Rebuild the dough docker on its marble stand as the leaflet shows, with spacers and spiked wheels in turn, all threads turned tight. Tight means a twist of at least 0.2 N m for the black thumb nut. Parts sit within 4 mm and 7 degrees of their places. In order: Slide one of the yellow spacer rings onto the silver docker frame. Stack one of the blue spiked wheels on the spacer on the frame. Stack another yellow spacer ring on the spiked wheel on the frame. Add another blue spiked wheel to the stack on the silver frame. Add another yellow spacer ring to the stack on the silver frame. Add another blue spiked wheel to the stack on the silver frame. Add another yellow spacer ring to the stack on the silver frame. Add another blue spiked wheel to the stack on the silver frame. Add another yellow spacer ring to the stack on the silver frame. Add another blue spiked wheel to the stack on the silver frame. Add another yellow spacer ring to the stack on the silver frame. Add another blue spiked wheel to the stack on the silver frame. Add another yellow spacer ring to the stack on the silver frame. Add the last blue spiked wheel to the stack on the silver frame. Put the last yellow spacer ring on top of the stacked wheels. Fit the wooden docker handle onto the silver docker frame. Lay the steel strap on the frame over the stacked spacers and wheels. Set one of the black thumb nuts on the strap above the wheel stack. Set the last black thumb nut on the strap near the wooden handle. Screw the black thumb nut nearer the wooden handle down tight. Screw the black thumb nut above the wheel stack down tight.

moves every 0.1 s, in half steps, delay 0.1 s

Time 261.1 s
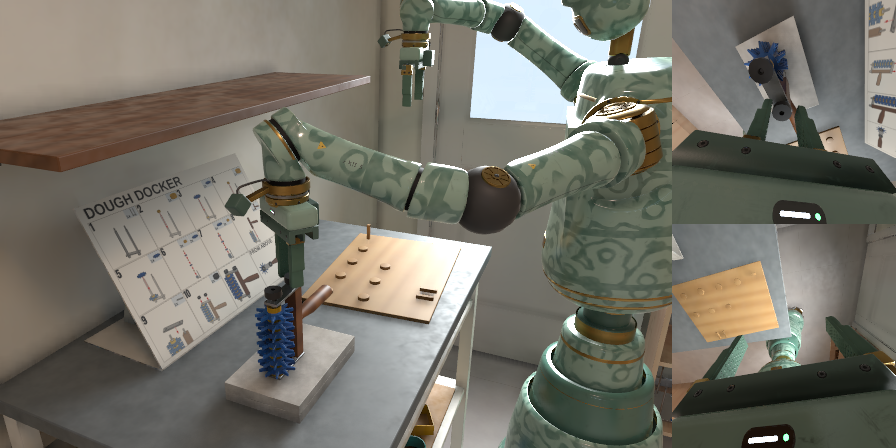C521 R547549588499600500536500593110e611503621 L481594438500600500427500569033e550556421

L502498500500388500500
L502498500500388500500
L500498500500388502500
L500500500500386502500
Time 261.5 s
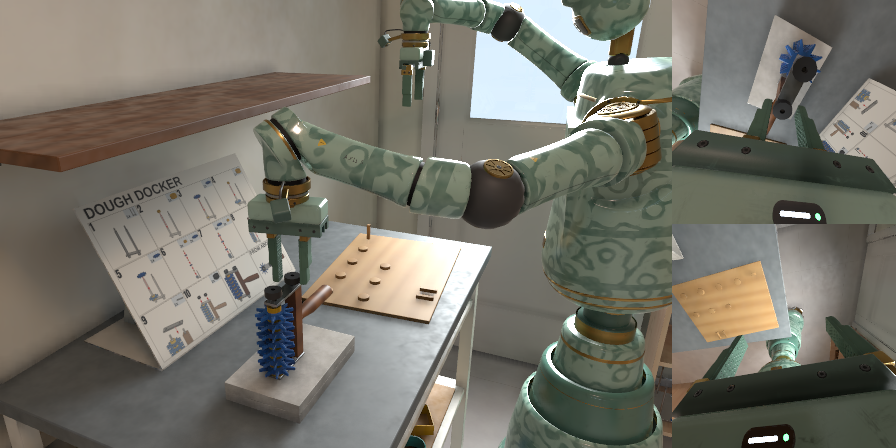C521 R547549588499600500536500593110e611503621 L481594438500600499400500504033e551554421

L502498500500388500500
L502498500502388500500
L502498500500386502500
L502500499500386502500
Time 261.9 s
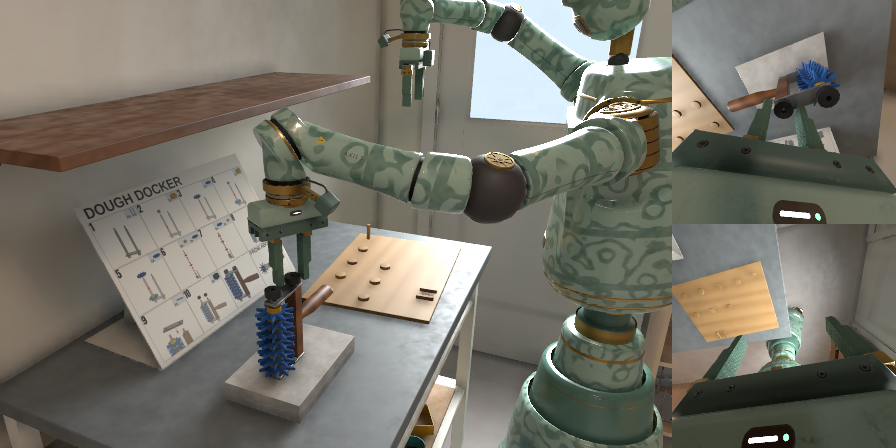C521 R547549588499600500536500593110e611503621 L481594438500600500428500430033e551552420

L502500499500388500500
L500498500502388500500
L500498502500388500500
L502498500500386500500
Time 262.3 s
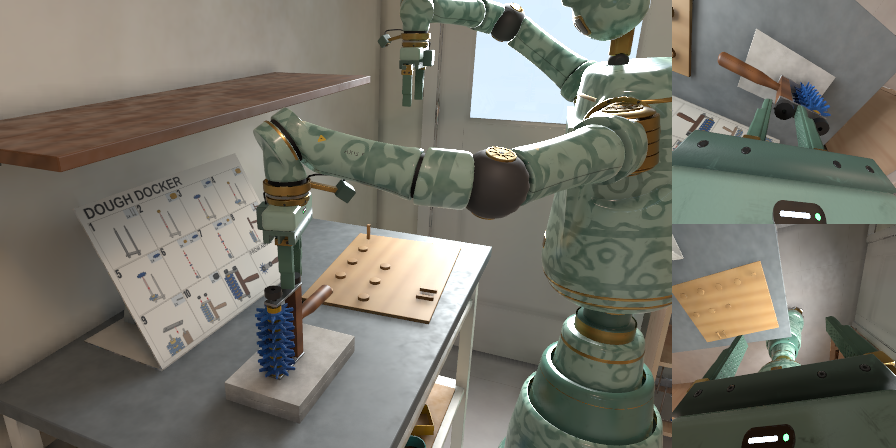C521 R547549588499600500536500593110e611503621 L481594438500600500501500400033e551550420

L502500500500386502500
L502500499500388502500
L500500500500388500500
L500498500500388500500
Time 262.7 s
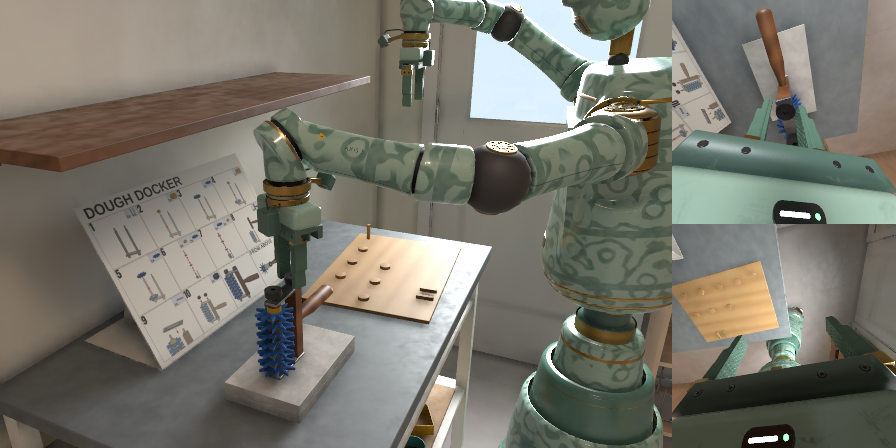C521 R547549588499600500536500593110e611503621 L481594438500600500574500433033e551548419

L502498500500412500500
L502498500500454502500
hold
hold
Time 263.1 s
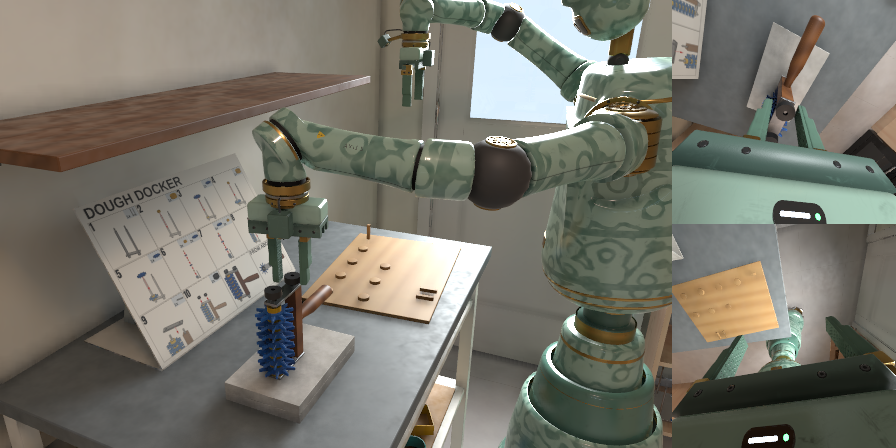C521 R547549588499600500536500593110e611503621 L481594438500600500597500477033e552547419

L500498498500500500486
hold
hold
hold
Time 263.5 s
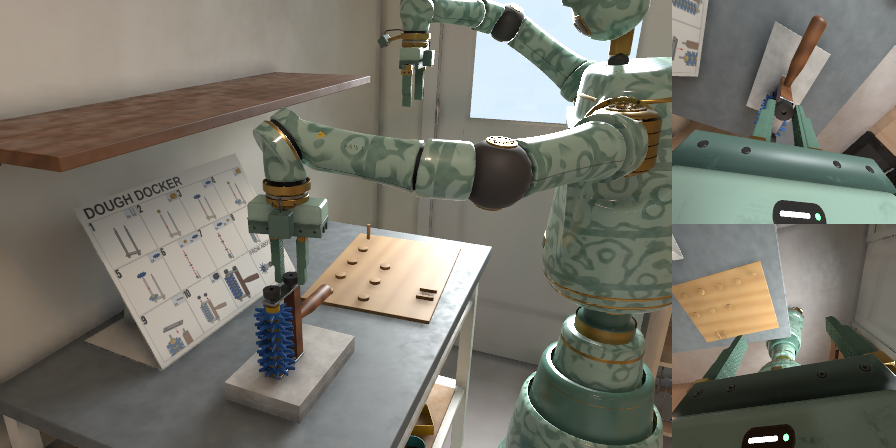C521 R547549588499600500536500593110e611503621 L481594438500600500597500478025e551547419

L502500500500526500493
L502500500500568500504
L502498500500600498500
L500498500500612498500
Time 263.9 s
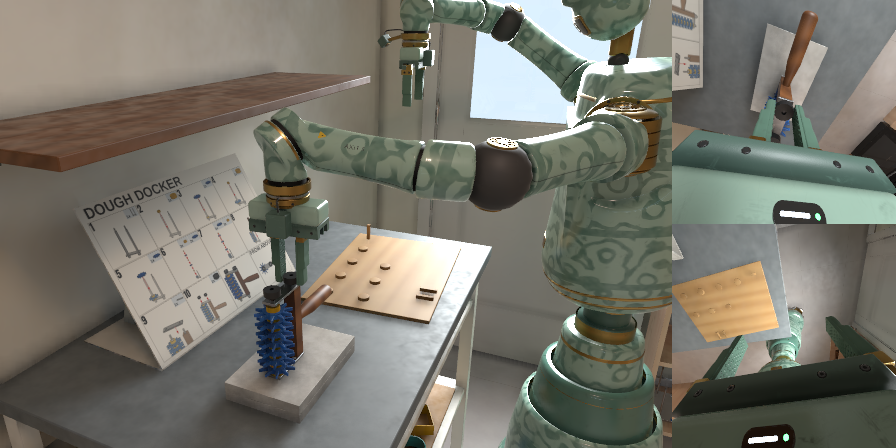C521 R547549588499600500536500593110e611503621 L481594438500600500586500449025e551548419

L500498500500614498500
L502498500500614500500
L502498500500612500500
L500498500500612500500
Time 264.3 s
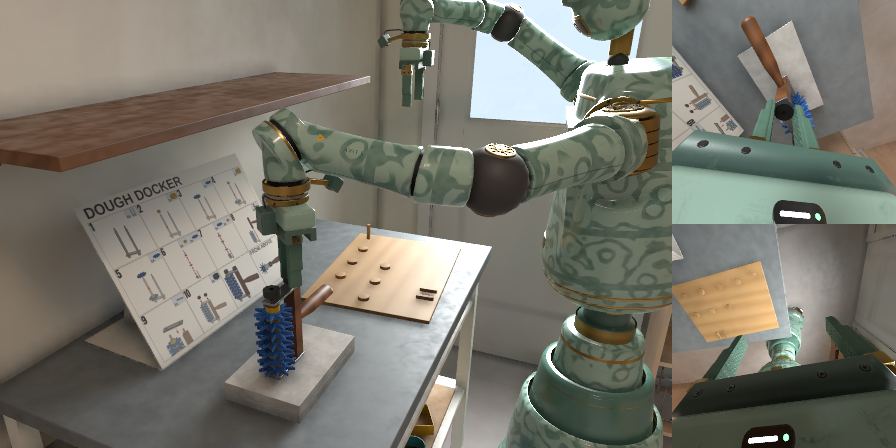C521 R547549588499600500536500593110e611503621 L481594438500600500521500402025e551550419

L500498500500614500500
L502498500500614500500
L502498500500612500500
L500498500498612500500
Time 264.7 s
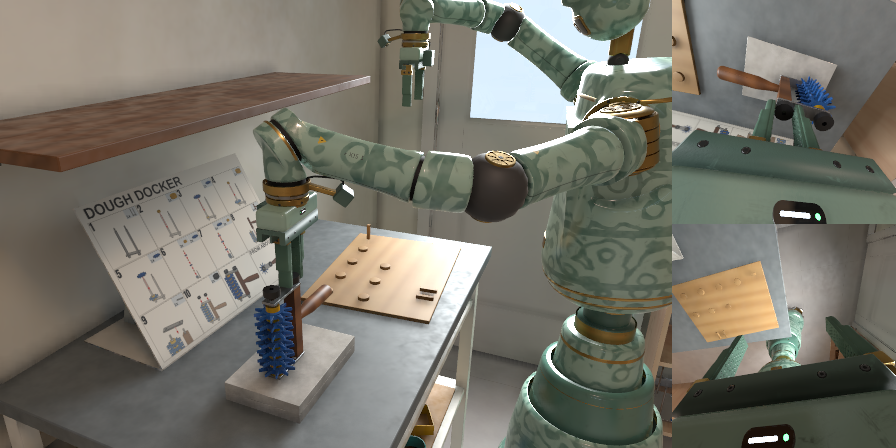C521 R547549588499600500536500593110e611503621 L481594438500600500443500418025e551553420

L500498500498614500500
L500498500500614500500
L502498500500614500500
L502498500500612500500
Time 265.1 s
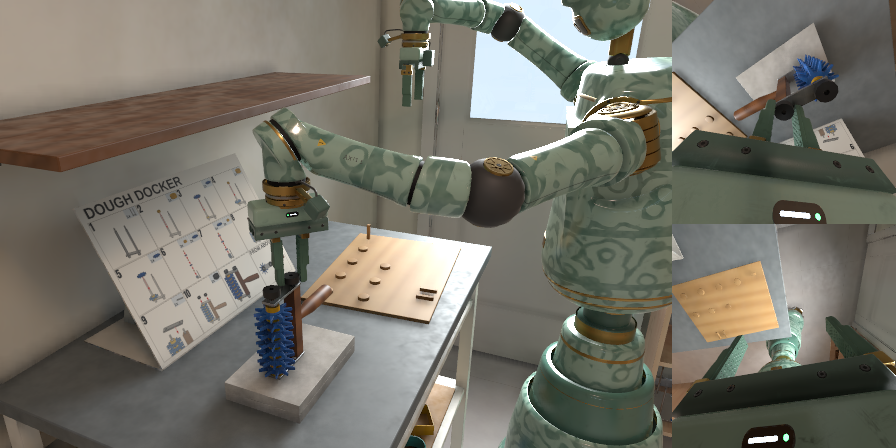C521 R547549588499600500536500593110e611503621 L481595438500600500400500495025e551555421

L500498500500614500500
L500498500500614500500
L500498500500612500500
L502498500500614500500
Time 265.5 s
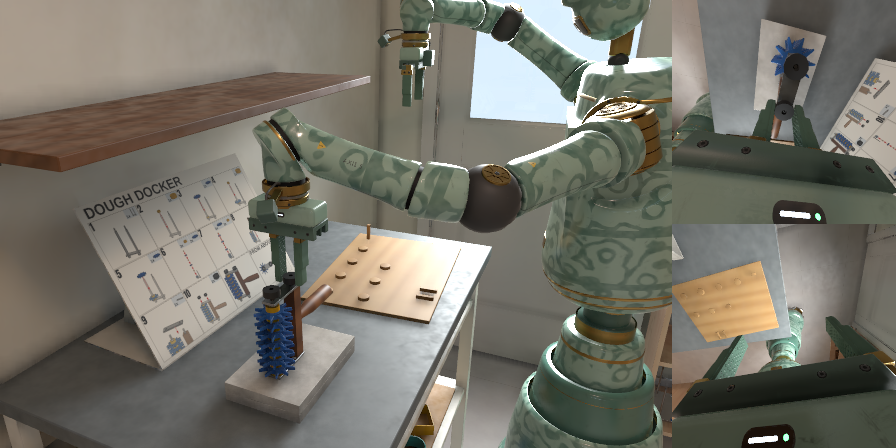C521 R547549588499600500536500593110e611503621 L481595438501600500421500562025e550557422

L502498500500612500500
L502498500500612500500
L500498500500614500500
L500498500500614500500
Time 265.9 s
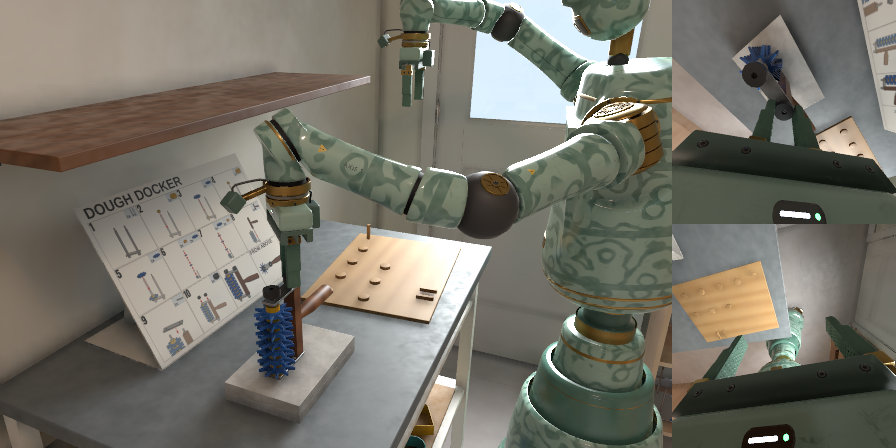C521 R547549588499600500536500593110e611503621 L481595438500600500490500600025e550560424

L502496500500614500500
L502496500500614500500
L502496500500588500500
L502496500500544500500
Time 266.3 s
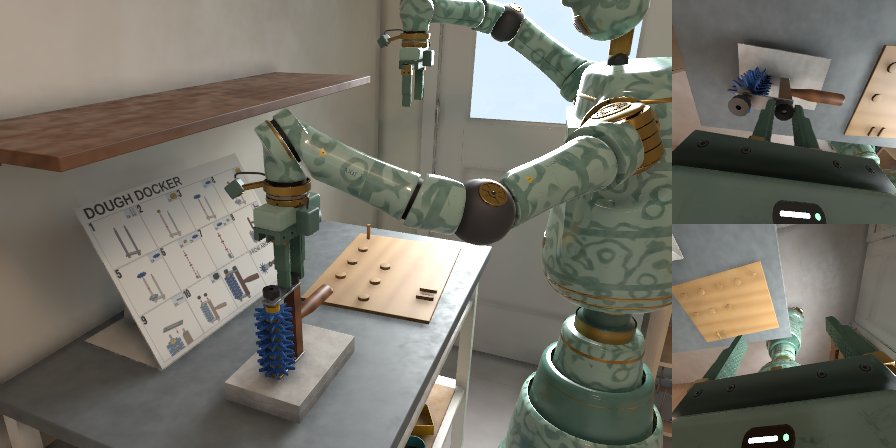C521 R547549588499600500536500593110e611503621 L481595438500600500570500572025e549563425

hold
L500496500500502500500
hold
hold
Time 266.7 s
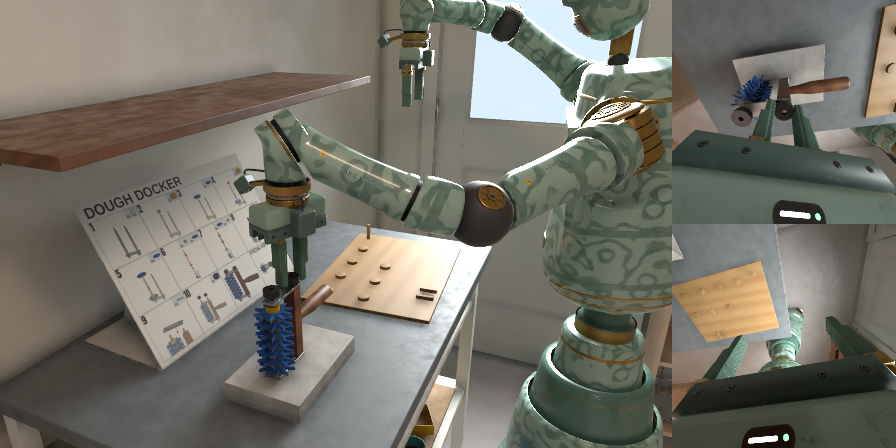C521 R547549588499600500536500593110e611503621 L481595438500600501574499568025e549563426

hold
L502498499500500500510
L502498499498500500508
hold
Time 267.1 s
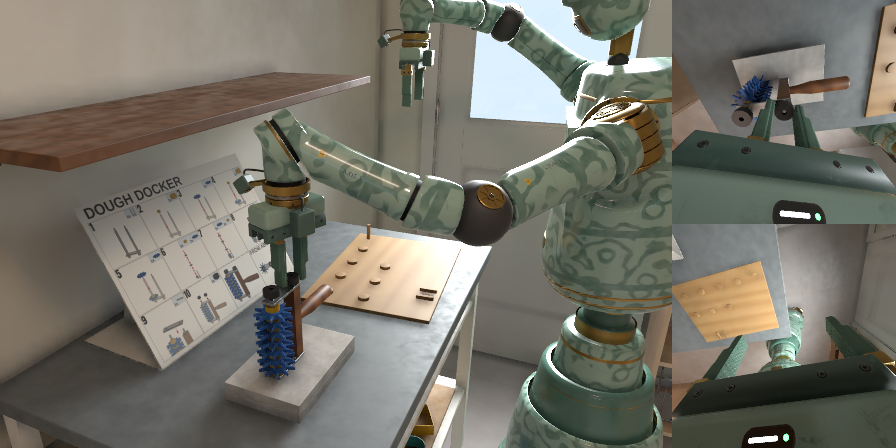C521 R547549588499600500536500593110e611503621 L481595437500600500574500568033e549563426

hold
L500498500500476500500
L502498500501432502500
L502498500500400502500
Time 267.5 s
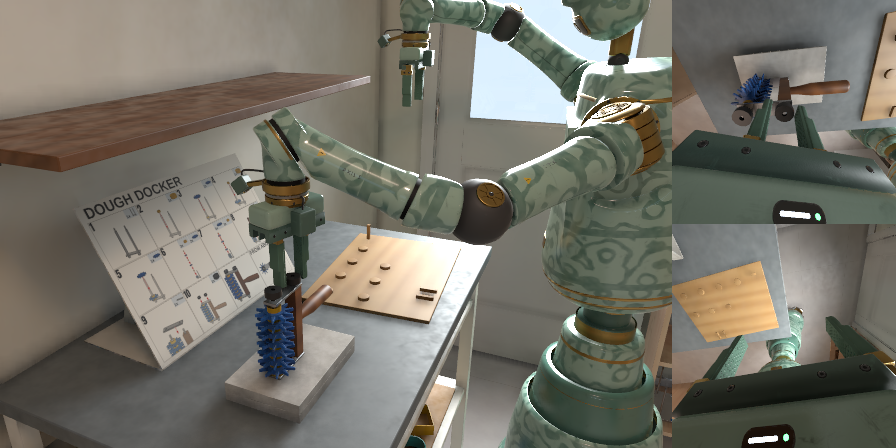C521 R547549588499600500536500593110e611503621 L481594438500600500558500582033e549562425

L502500500500388502500
L500498500500388500500
L500498498502388500500
L502498500501386502500
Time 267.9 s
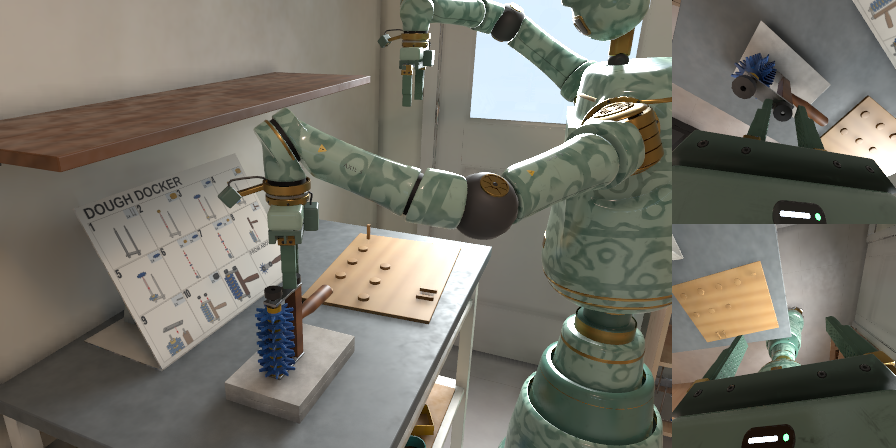C521 R547549588499600500536500593110e611503621 L481594438500600500471500596033e550559423

L502500500500386502500
L502498500500388500500
L502498500500388500500
L500498500500388500500
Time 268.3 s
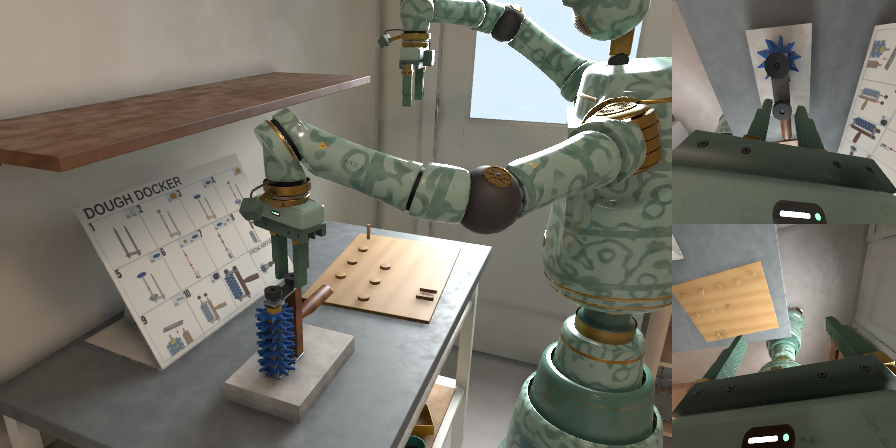C521 R547549588499600500536500593110e611503621 L481594438500600500415500553033e551556421

L500500498500388500500
L502500499500388500500
L502498499500388502500
L502498500500388502500
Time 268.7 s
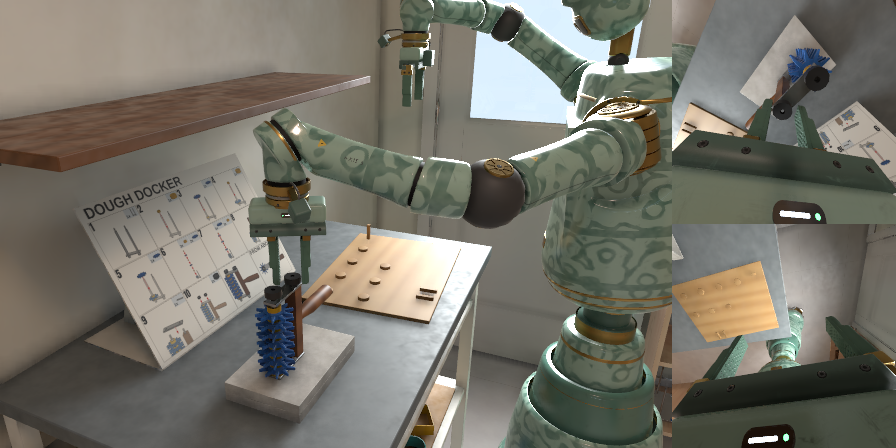C521 R547549588499600500536500593110e611503621 L481594437500600500403500475033e551554420

L502498500500388500500
L502500500500388500500
L500500500500388500500
L500498500500386500500
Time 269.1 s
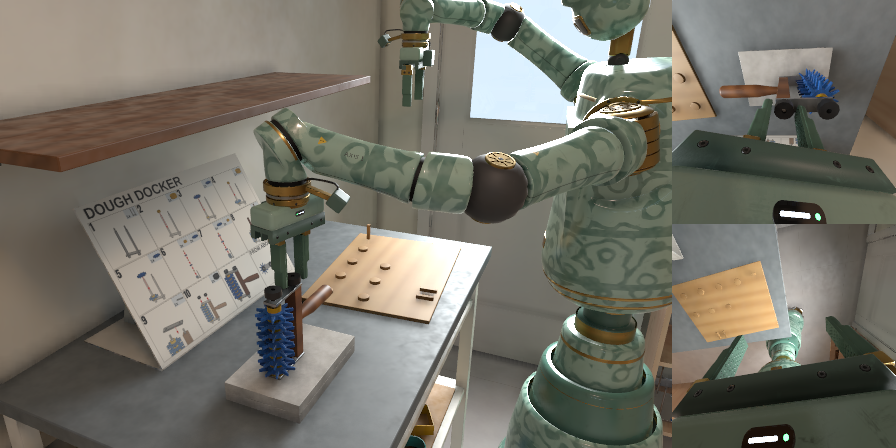C521 R547549588499600500536500593110e611503621 L481595438500600500451500413033e551552420

L502498500500386500500
L502498500500388502500
L502498500500388502500
L500498500500388502500
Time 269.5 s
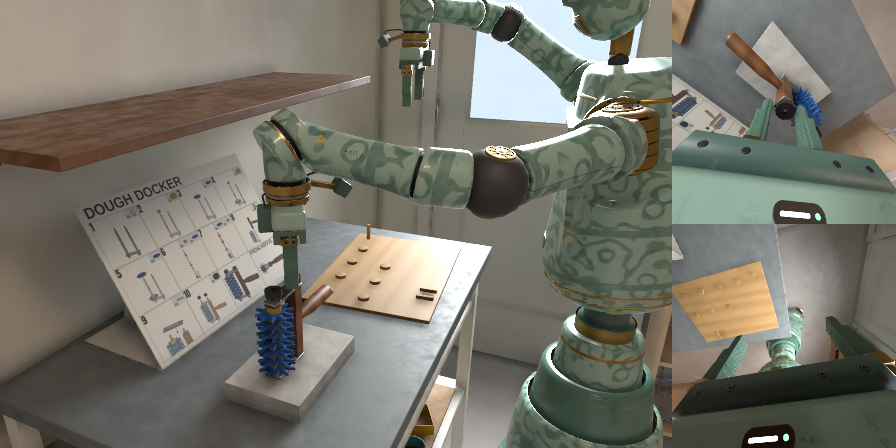C521 R547549588499600500536500593110e611503621 L481594438500600500531500405033e551550419

L500500500500388500500
L502500500500388500500
L502500500500386500500
L502498499500412502500
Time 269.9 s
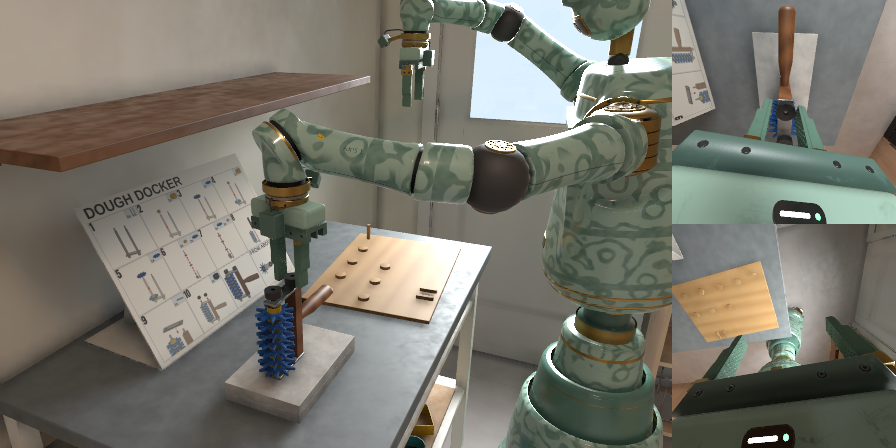C521 R547549588499600500536500593110e611503621 L481595438501600500594499465033e551548419

L502498500500456502500
L500498500
hold
L500498500502500500476
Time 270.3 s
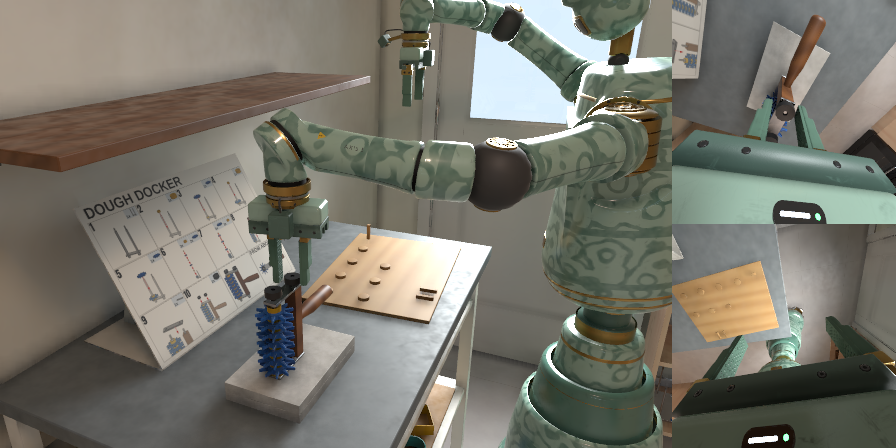C521 R547549588499600500536500593110e611503621 L481594438500600500597500475033e551547419

hold
L502500499500500500500
hold
L502500499500524500500
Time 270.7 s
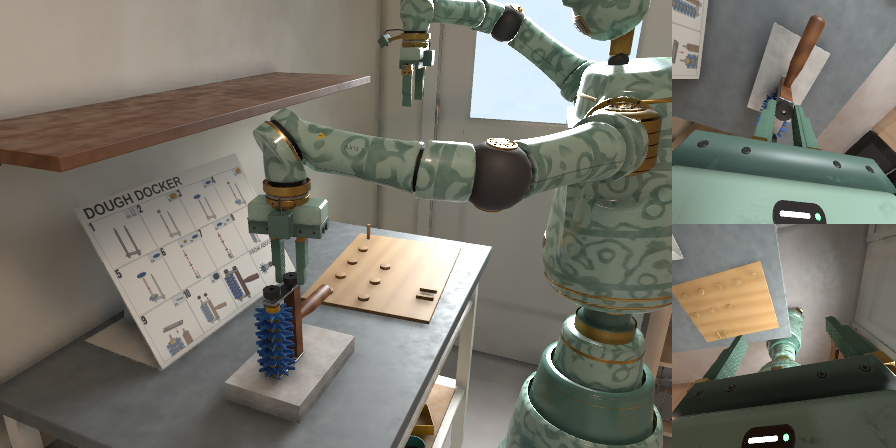C521 R547549588499600500536500593110e611503621 L481594438500600500597500475023e552547419

L502500499500566500500
L500500498500598498500
L500498500499608498500
L500498500498608500500
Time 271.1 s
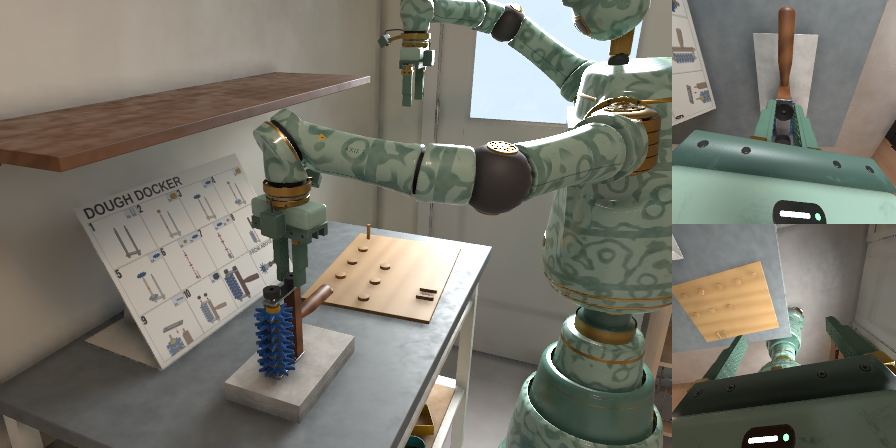C521 R547549588499600500536500593110e611503621 L481595438501600501559500419023e551549419

L502498500500608500500
L502498499500610500500
L500498500498610500500e501504502
L500498500498610501500
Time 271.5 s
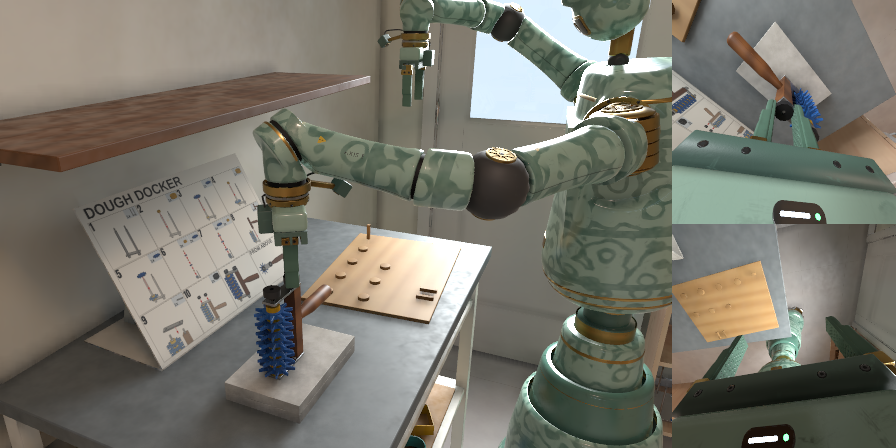C521 R547549588499600500536500593110e611503621 L481595438501600501494501400023e551551420

L500498500500610502500
L500498498500610500500
L500498500498610500500
L500498500498610501500
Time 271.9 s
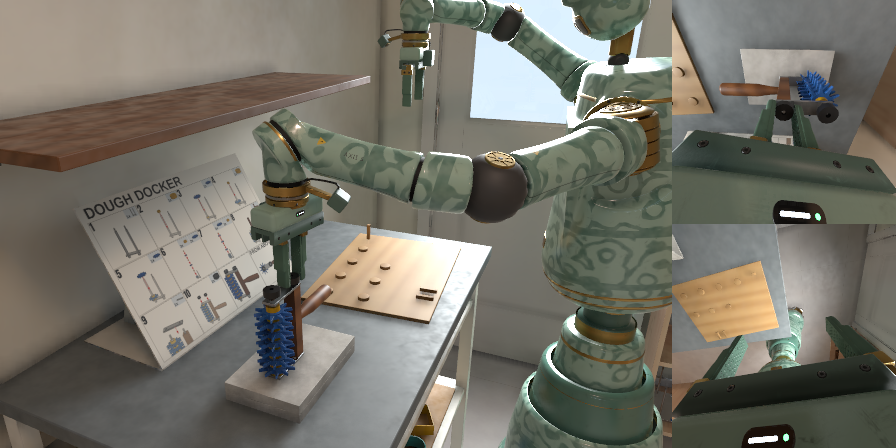C521 R547549588499600500536500593110e611503621 L481595438501600501424501435023e551553420

L500498500500608502500
L500498500500610502500
L500498500500610502500
L500498500500610502500
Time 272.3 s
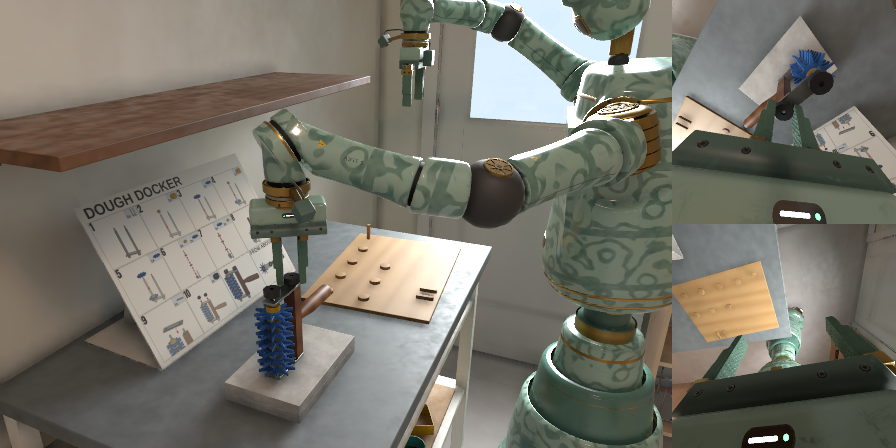C521 R547549588499600500536500593110e611503621 L482595438501600500402501517023e551555421

L500498500500610502500
L500498500500610502500
L500498500500608502500
L500498500500600500500
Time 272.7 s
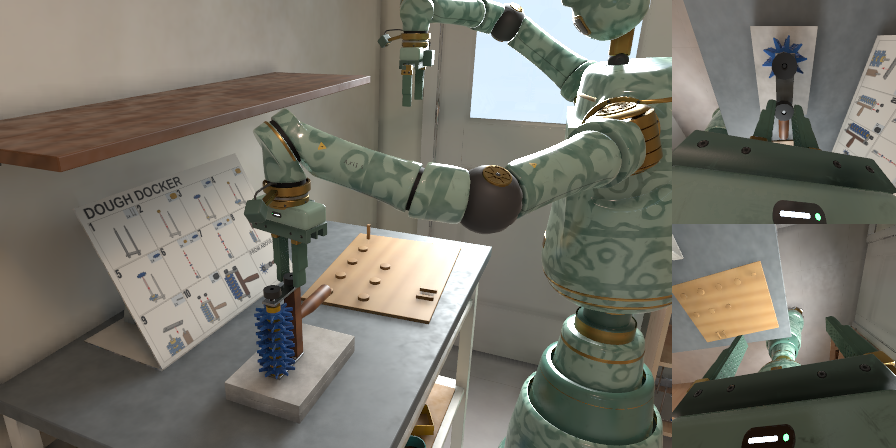C521 R547549588499600500536500593110e611503621 L482595437500600500442500582023e550557422

L500498502500586500500
L500498500500574502500
L500498500500570502500
L502498500500568500500
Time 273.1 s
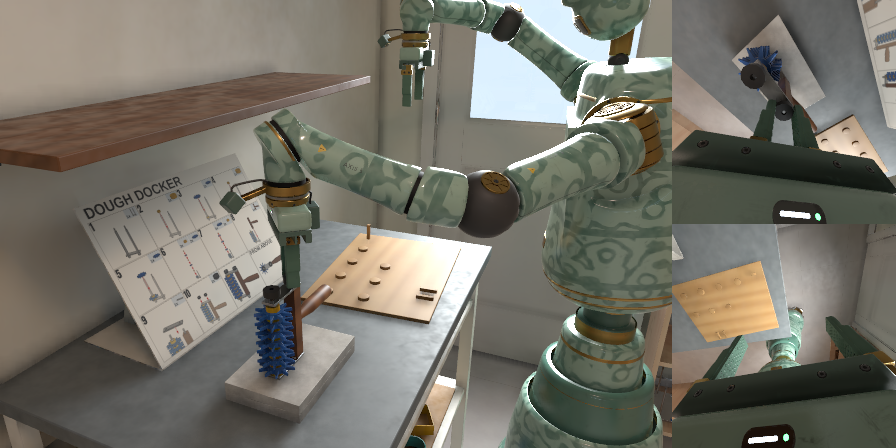C521 R547549588499600500536500593110e611503621 L481595438500600500485500599023e550559423

L502498500500570500500
L502498500500556500500
L500498502500530500500
hold
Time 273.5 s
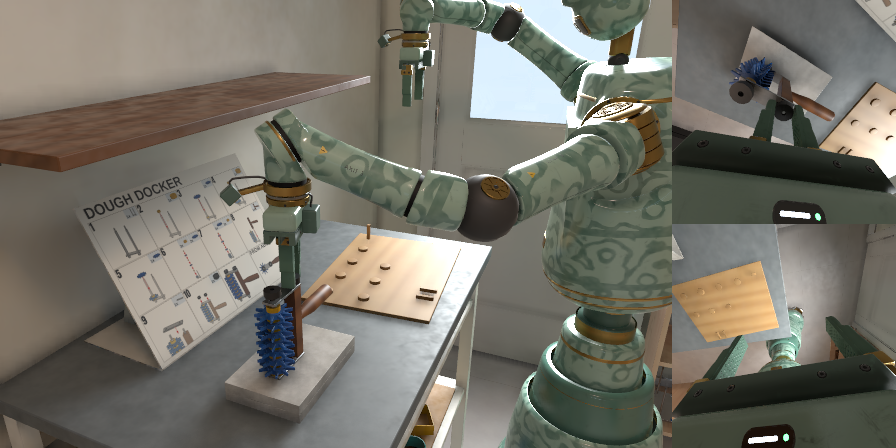C521 R547549588499600500536500593110e611503621 L481595438500600500521500598024e550560424

hold
L502498500
L502498500500504500513
hold
L502498500500502500500
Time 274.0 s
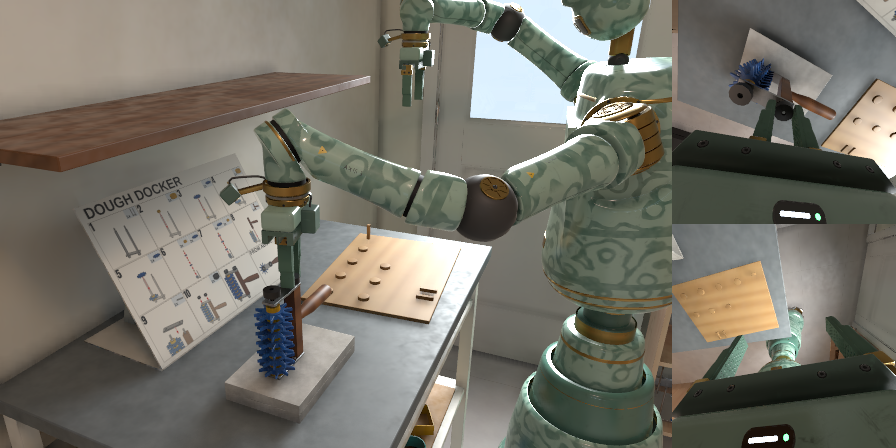C521 R547549588499600500536500593110e611503621 L481595438500600500522500598037e550560424

hold
L502494499500488500500
L500488498500470500500
L500482500500446500500
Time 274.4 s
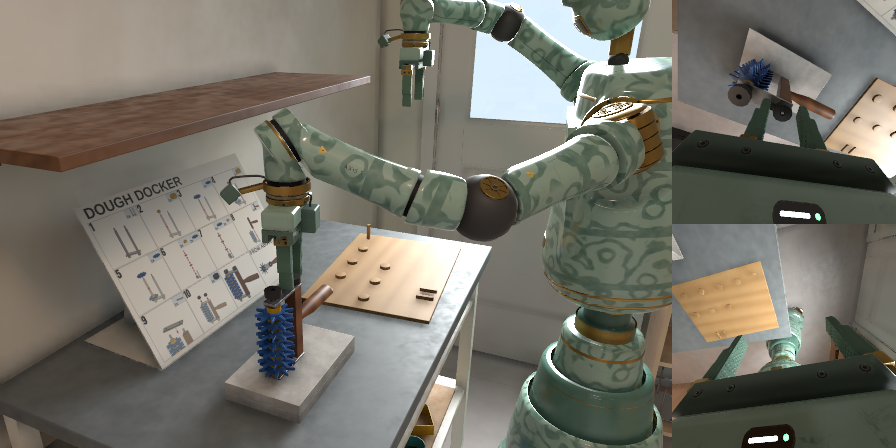C521 R547549588499600500536500593110e611503621 L481594438500600500516500599037e550559424

L502482500500420500500
L502482500500404502500
L502482499500400502500
L500482498500398500500
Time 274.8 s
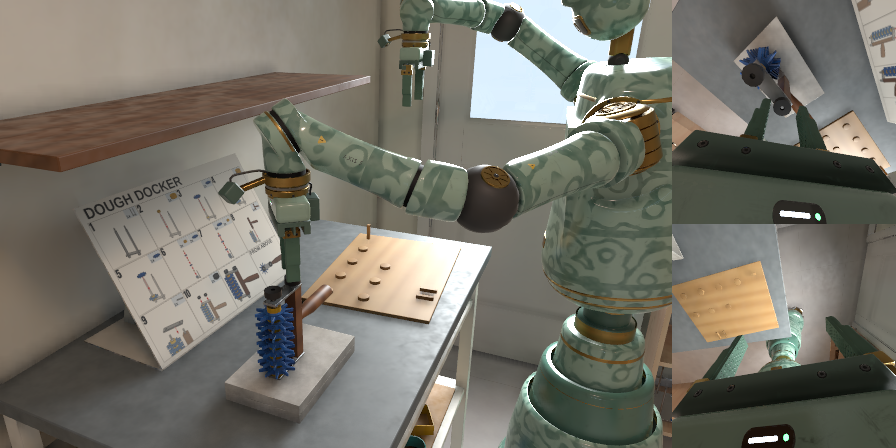C521 R547549588499600500536500593110e611503621 L481590438500600500451500587037e550555422

L500488498500398500500
L497492495500398500500
L496496489500398502500
L495498485500400502500
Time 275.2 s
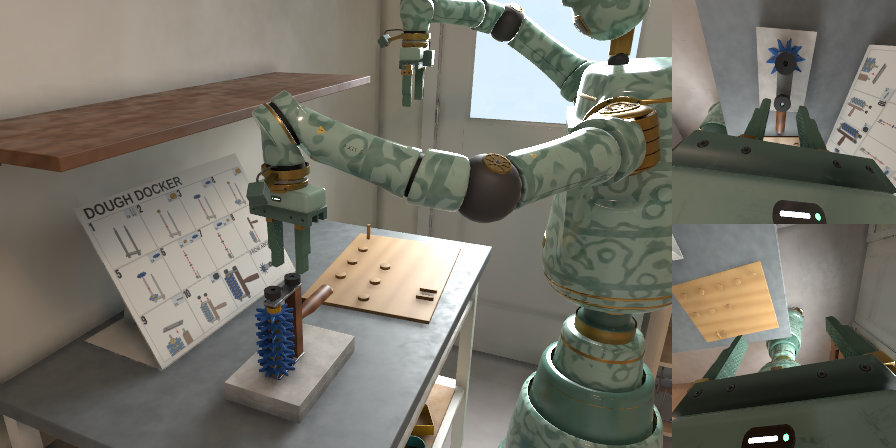C521 R547549588499600500536500593110e611503621 L481588436500600500405500532037e550552422

L494498482500400500500
L493498484500400500500
L493498484500400502500
L493498484500400502500
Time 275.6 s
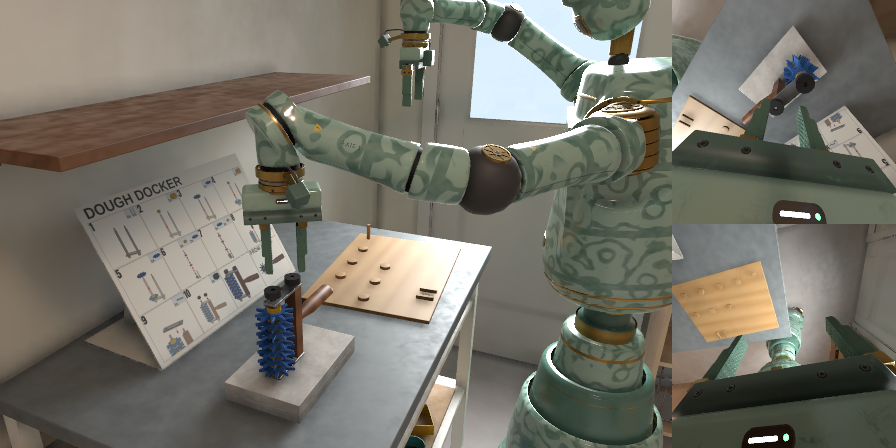C521 R547549588499600500536500593110e611503621 L479588434500600500405500469037e549549422

L493498484500400500500
L493498484500398500500
L493498484500398502500
L493498484500400502500
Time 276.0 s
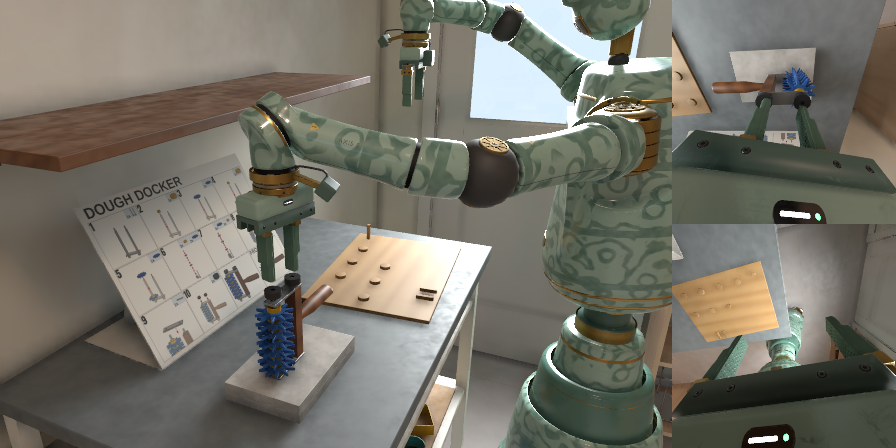C521 R547549588499600500536500593110e611503621 L478588430501600500450500414037e549547423

L493498484500400500500
L493498484500400500500
L493498484500398502500
L495498486500398502500
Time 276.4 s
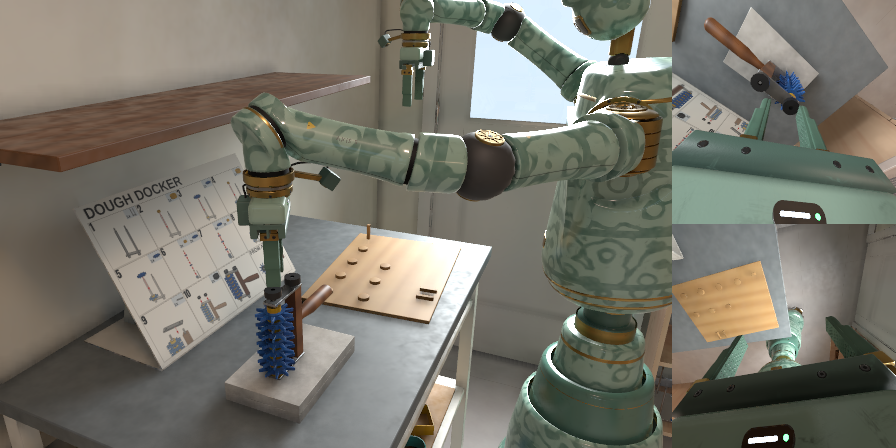C521 R547549588499600500536500593110e611503621 L476588426500600500529500404037e548545425

L498500491500400500500
L499506498500400500500
L500512500498400500500
L502514499498400500500
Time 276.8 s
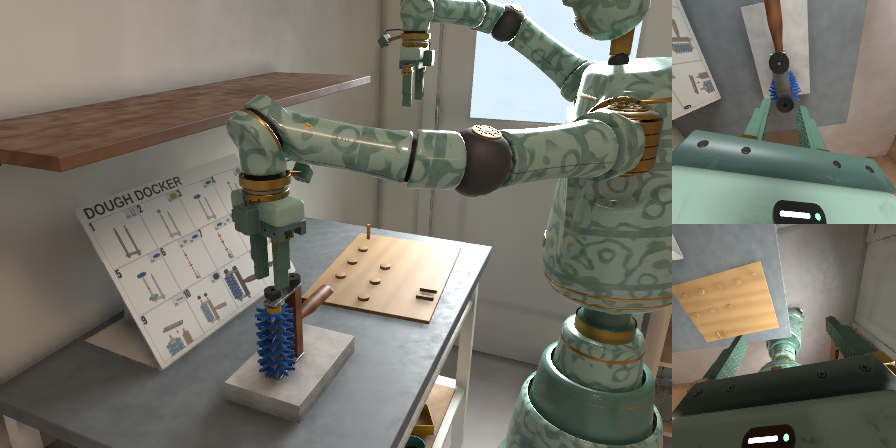C521 R547549588499600500536500593110e611503621 L475589425500600500580500440037e547545426

L502514499500400502500e502494490
L502516499500410502500
L502514500500428502500
L500512500500454500500
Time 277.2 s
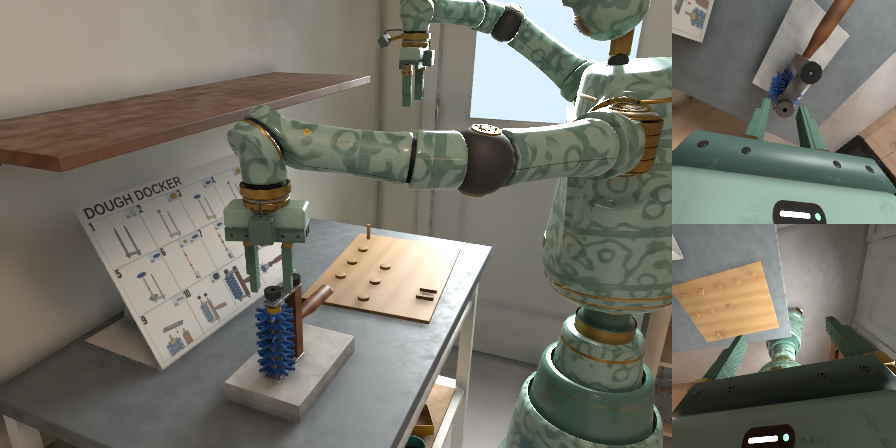C521 R547549588499600500536500593110e611503621 L475592425500600500600500503037e548544425

hold
hold
L502498500
hold
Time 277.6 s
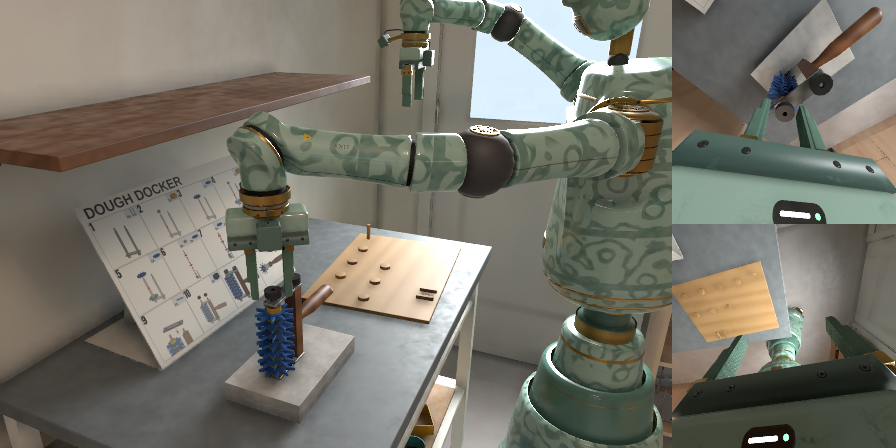C521 R547549588499600500536500593110e611503621 L475594425500600500598500517037e548545425

hold
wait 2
L502500499
L502502499
hold
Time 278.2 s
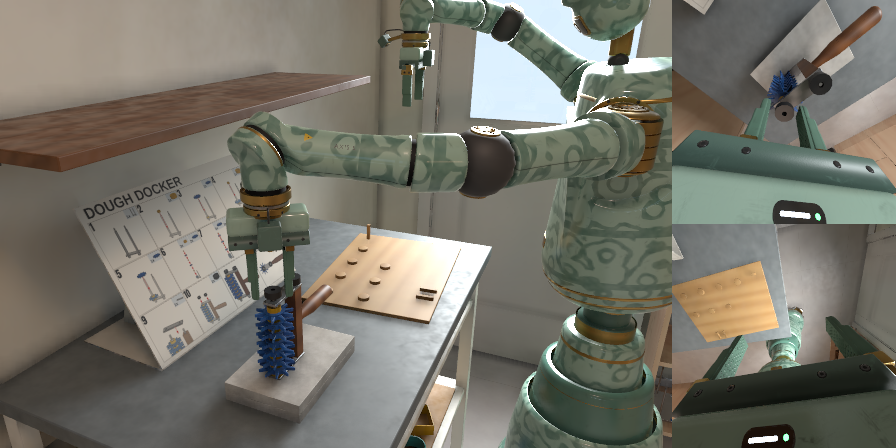C521 R547549588499600500536500593110e611503621 L475594425500600500599500517037e548545425

hold
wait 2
L502500500500498500482
hold
hold
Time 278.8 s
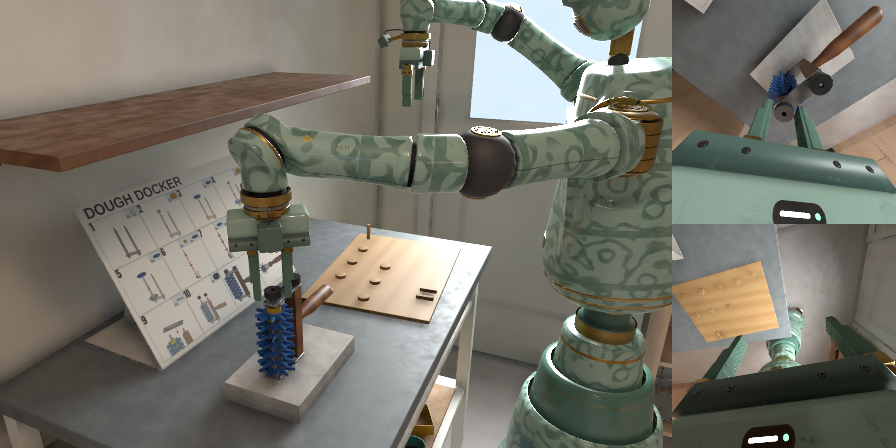C521 R547549588499600500536500593110e611503621 L475594425500600500598500518024e548545425

hold
L500500498500508500500
L500500498500546500493
L500500500500586500504
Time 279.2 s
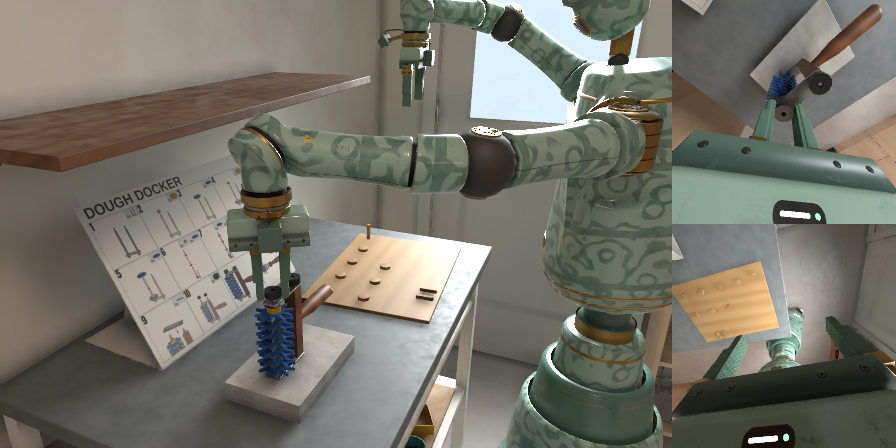C521 R547549588499600500536500593110e611503621 L475594425500600500600500505024e548545425

L500500500502608500500
L500500498502614500500
L500500498500614500500
L500498498500614500500
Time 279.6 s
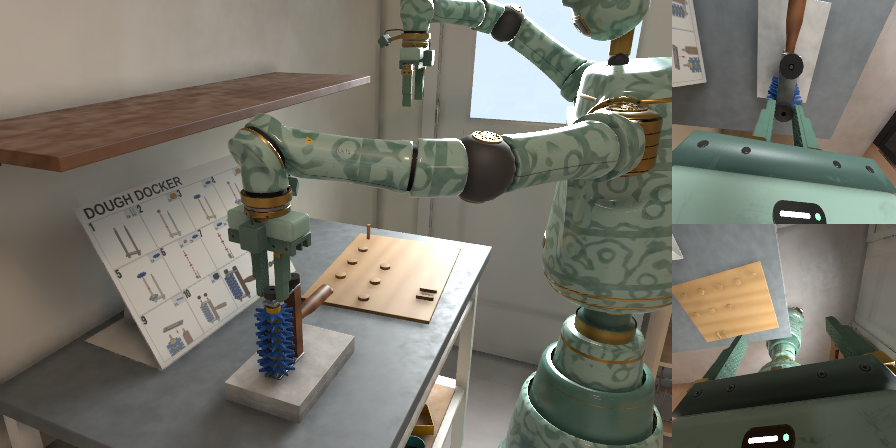C521 R547549588499600500536500593110e611503621 L475594425500600500573500432024e548547425

L502498500500612500500
L502498500500612500500
L502498500500614500500
L500498500500612500500
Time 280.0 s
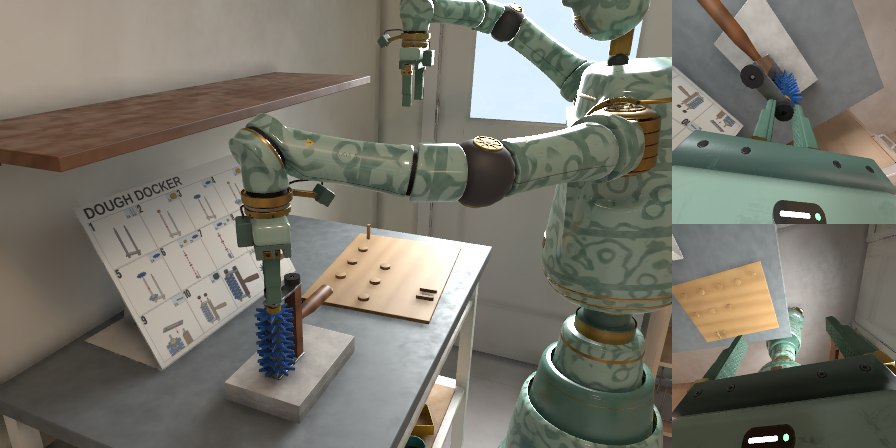C521 R547549588499600500536500593110e611503621 L476594425500600500501500400024e548548425

L500498500500612500500
L502498500500614500500e498498500
L502498500500614500500
L500498500500614500500
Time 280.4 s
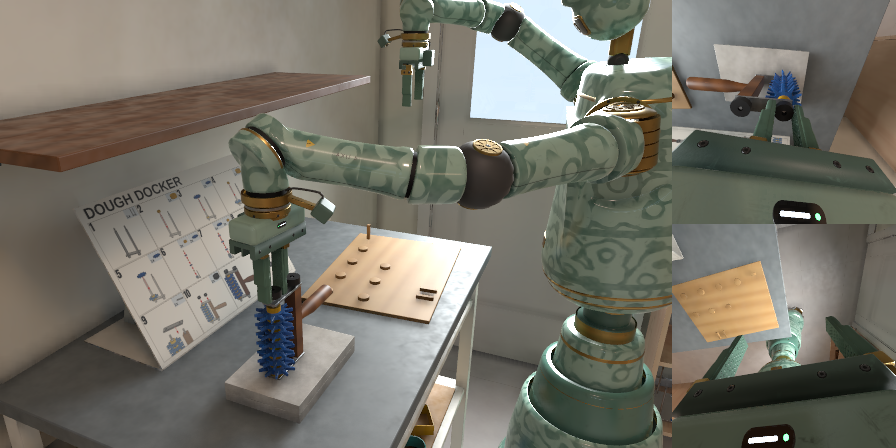C521 R547549588499600500536500593110e611503621 L476594425500600500421500439024e548549425

L500498500500612500500
L500498500500612500500
L502498500500614500500
L502498500500614500500
